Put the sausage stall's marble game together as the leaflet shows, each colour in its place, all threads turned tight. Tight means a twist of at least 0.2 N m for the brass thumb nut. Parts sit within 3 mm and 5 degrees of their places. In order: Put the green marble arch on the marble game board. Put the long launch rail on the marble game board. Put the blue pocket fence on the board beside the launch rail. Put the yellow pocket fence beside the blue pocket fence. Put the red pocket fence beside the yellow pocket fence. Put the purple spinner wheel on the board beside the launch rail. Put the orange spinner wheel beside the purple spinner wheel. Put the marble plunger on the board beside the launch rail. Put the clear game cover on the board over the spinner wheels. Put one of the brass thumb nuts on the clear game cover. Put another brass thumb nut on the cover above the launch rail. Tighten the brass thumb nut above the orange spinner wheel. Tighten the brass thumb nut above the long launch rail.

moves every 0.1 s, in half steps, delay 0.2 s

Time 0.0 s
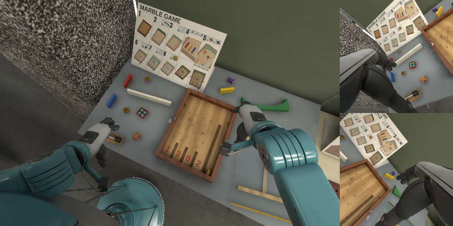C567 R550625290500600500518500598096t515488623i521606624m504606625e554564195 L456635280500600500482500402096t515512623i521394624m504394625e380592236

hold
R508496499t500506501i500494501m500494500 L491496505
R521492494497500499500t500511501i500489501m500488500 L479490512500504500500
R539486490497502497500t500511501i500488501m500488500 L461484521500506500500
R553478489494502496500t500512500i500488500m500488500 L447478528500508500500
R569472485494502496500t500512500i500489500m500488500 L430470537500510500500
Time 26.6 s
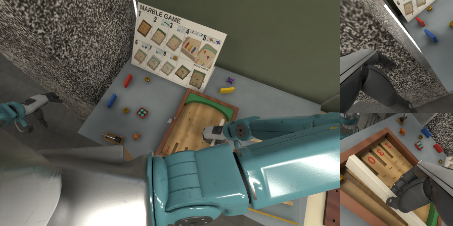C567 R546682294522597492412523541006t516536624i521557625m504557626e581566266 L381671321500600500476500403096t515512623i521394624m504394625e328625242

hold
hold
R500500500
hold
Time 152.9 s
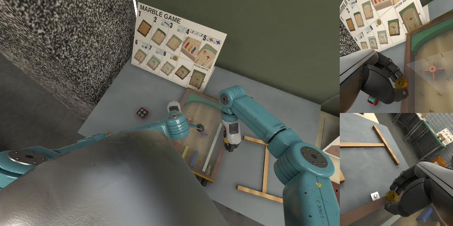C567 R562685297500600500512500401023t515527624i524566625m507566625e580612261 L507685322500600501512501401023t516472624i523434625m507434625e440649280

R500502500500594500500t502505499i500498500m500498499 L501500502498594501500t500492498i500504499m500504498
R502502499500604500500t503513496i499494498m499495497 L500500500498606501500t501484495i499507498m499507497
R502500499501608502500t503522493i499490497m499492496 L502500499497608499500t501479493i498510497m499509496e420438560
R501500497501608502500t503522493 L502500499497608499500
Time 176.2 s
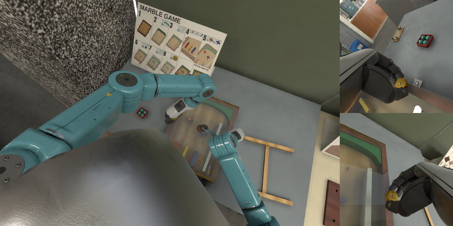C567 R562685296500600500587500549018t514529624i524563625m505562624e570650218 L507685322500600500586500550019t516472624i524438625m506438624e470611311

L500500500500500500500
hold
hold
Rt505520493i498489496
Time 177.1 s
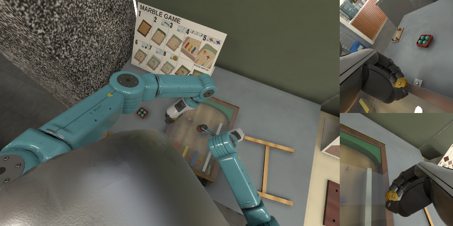C567 R562685296500600500587500549018t515529624i524563625m505562624e569650218 L507685322499600499587501550019t516471624i524437625m506438625e470611311

R500498500500486500500t502508498i499496499m500497499 L498498501504486499500t500491498i499504499m500503499
R501498502500458500500t499500500i500501500m500501500 L498498501504458499500t500501500i500499500m500500499
R501498502499426498500t499499500 L497500499502426499500m500499500
R500500500500402500500t499499500i500502500m500502500e598464459 L500500500500402500500t501501500i500498500m500499500
R500500500500392500500t500499500i500502500m500502500 L501502502502390499500t501501500i500497500m500497500
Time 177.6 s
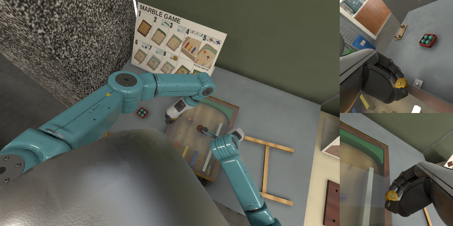C567 R562685297500600500579500561020t515528624i524564625m505562625e573649216 L507685322500600500579500561021t515473625i524437625m507437625e469611311

R500500500500388500500t500498500i500503500m500503500 L499502503502386499500t502502500i500496500m500496500e415516519
R497500499498386501500t500498499 L498502501502386499500
R499500498499390503500 L498500501500390500500
R502500499499394503500m500502500 L501500502499392498500t500500499i500499500m500499500
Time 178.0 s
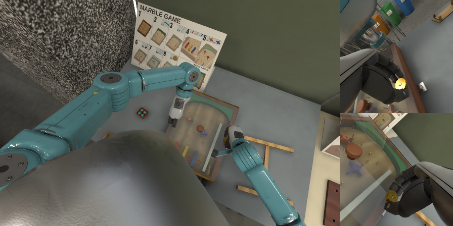C567 R562685297501600500517500599024t515526624i524566625m505565625e593640209 L507685322500600501517500598026t515475625i524434625m507435625e457615314

R502498499501400502500t500500501m501502500e551430545 L501500502501396497500t499499500i500499500m500499500e393516493
R503498501501404502500t500500501 L499500503501400497500m500499500
R504500500498404501500i500501500 L499500503501402497500
R501500502498400501500 L501500502501398497500m500499500
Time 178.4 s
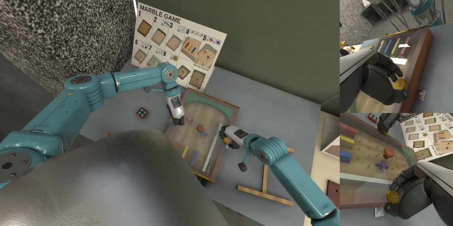C567 R562685296501600500444501583028t515524624i524568625m506568625e607625214 L507685322499600501444499583029t516476624i524432625m507432625e436619314

R499498503499398503500 L502498499501396497500e428516467
R498498501499396503500 L503498497500398496500e444546446
R498498501498396501500 L502496499500396496500e462564433
R500500500499394498500 L501498502501394497500
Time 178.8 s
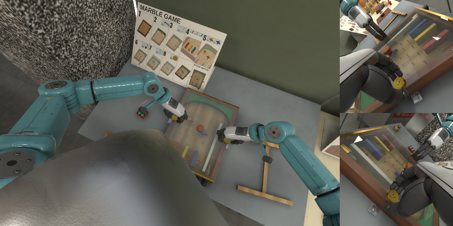C567 R562685297501600500403501526029t515525624i524569625m506568625e606621228 L507686322498600500403498526029t515476625i524432625m507431625e419621310

R500500500499392498500 L501496504503392497500
R499500498497390499500e433474585 L503496501503388497500
R499500498497388499500 L503494501504386499500
R500500500499388498500 L503494503504386499500
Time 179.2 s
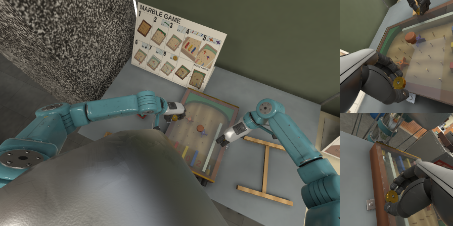C567 R562685297500600501408500461029t515525624i524569625m506568625e596618246 L507686322498600499408498462029t515475625i524432625m507431625e415634297

R500500500499388496500 L501496504504386499500
R503498501500402496500 L501496502504400500500
R503498501501422497500e479484523 L500496500504422500500
R502500499499454498500 L500496500503454501500
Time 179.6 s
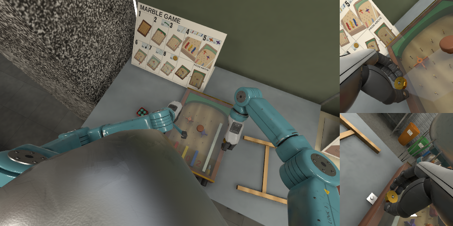C567 R562685296499600500474500403029t515525624i524569625m506568625e583614259 L507686322500600499474499404029t515475625i524431625m507431625e429647282

R500500500 L501498502502482499500
L501498502502496499500
hold
hold
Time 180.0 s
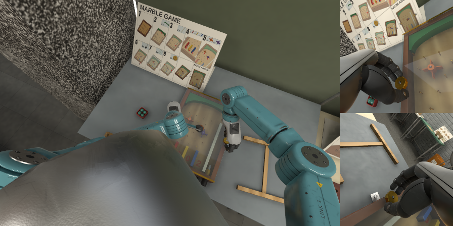C567 R562685296500600500511500401029t515525624i524569625m506568625e580612261 L507685322500600500511500401029t515475625i524431625m507431625e440650277

hold
R498500501500504500500t500503500i500498500m500499500 L501500502500504500500t500497500i500502500m500502500
R498500501500510500500t500506500i500496500m500496500 L499500503500510500500t500494500i500505500m500504500
R498500501500526500500i500496500 L499500503500526500500m500504500
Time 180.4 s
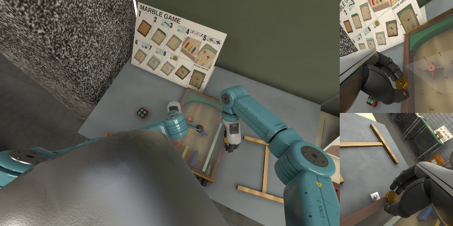C567 R562685297500600500511500401029t515525624i524569625m506568625e580612261 L507685322500600500511500401029t515475625i524431625m507431625e440650277

R500500500500546500500t500505500i500495500m500496500 L500500500500546500500t500497500i500505500m500504500e451488524
R500502500500574500500t500500499i500498500m500496500 L500500500500574500500t499500499i499500500m500504500
R500502500500598500500i499501500m500496500 L498502501500598500500t499494498i499502499m500501499
R501500497500610500500t502510498i499496499m500498499 L498500501500610500500t500485496i499506498m499504498
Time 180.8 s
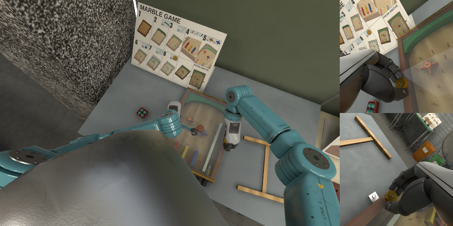C567 R562685297500600500485500401021t514528625i524565625m506565625e581613261 L507685322500600500486500401022t516473625i525436626m507435625e435649279

R502500499500612500500t503520495i498492498m500495498e569516438 L499500498498612501500t502477493i498511497m499507497e422432572
R502500499500612500500t504527492i498488497m499492496 L501498497497614499500t502476492i498513496m499509497
R501500497501610502500 L499498498497612499500
R500500496501604502500t506524492i498488496m499491496 L499498498497606499500
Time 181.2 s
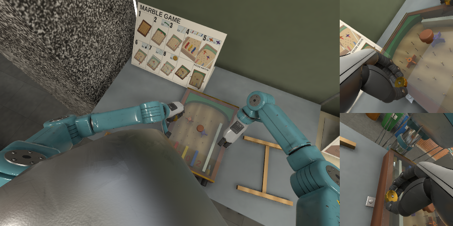C567 R562685297501600500426501433019t513529624i524564625m506563625e591616252 L507685322499600501427500432019t515470624i524435625m506436624e418639291

R499500496501600502500e554508416 L500498500497600499500m500509496
R499498496503586501500 L500498500497584499500
R499498496503568501500 L500498500499568498500
R497500497501558502500 L501498497499560498500
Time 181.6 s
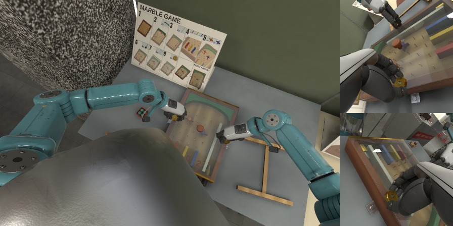C567 R562685297501600499400501503017t512530624i523564625m505562624e604619234 L507685322499600501400499503018t515469624i524436625m505436625e416625306

R497500497500556500500 L501498497500558500500
R497500497500556500500 L501498497500558500500
R497500497502556499500 L499498496500558500500t499478492m501508497
R497500497502556499500 L499498496500558500500
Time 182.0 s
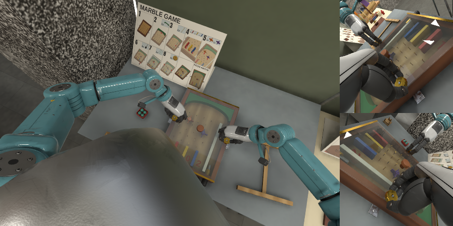C567 R562685297501600499415501552017t512530624i523564625m505562624e609620224 L507685323500600501414500551018t518470624i524435625m505437624e423622310

R495498498503554501500 L499498496501556502500
R499500498500492500500 L499500498500492500500
Lt496478492m500507497
Rt506523492i498486495
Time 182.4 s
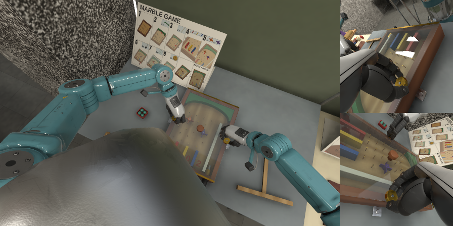C567 R562685297500600500439501579017t512531624i523564625m505562624e610621217 L507685323500600501438500578018t519470624i524436625m506438624e433621313

hold
R497500499500500500500
R497500499500502500500t504523492m501493497
R497500499500516500500
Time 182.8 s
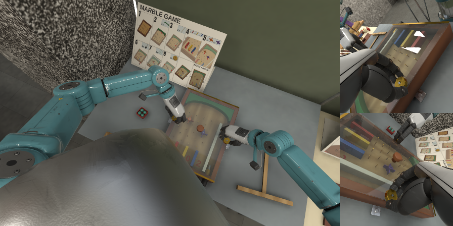C567 R563685297501600499429501570017t515531624i523565625m505561624e610619219 L507685323501600500428500569018t517470624i524436625m506437624e430622311

R497500499500532500500
R497500497502544499500
R497500497502552499500
R497500499500558500500
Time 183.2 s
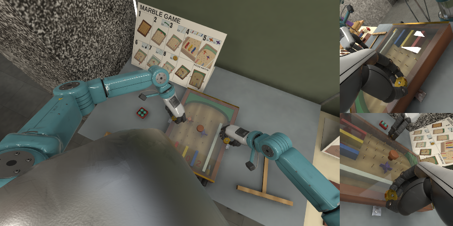C567 R563685297501600499440501580017t514531624i523565625m506562624e610620218 L507685323501600500428500569018t516470624i524436625m506437624e430622311

R497500499500560500500
R496500500502560499500
R496500501502558499500 Lt497478492
R496498501502558499500
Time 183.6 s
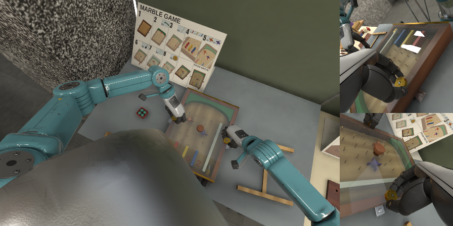C567 R563685297501600499478501597017t513531624i524565625m506562624e607626213 L507685323501600500427500569018t516470624i524436625m506437624e430622311

R496498501502558499500
R496500501502560499500
R497498503501560497500 L500498500500502500500
R499498503501558497500
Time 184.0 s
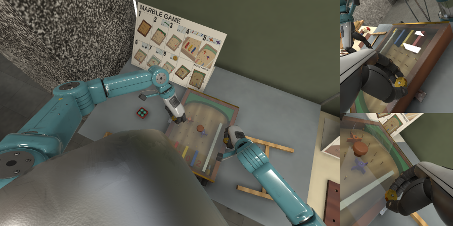C567 R563685296500600499519501598017t513531624i523565625m506562624e599635211 L507685323501600500427500569018t516470624i524436625m506437624e430622311

R499498503502558499500
R499498503502560499500
R500498504501560497500
R500498504501560497500
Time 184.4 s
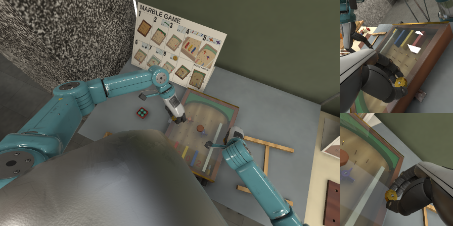C567 R562685296500600499557501582017t513531624i523564625m506562624e589642214 L507685323501600500428500569018t516470624i524436625m506437624e430622311

R500498504502556499500
R500498504504538499500
Rt508524492
R501498504501504497500
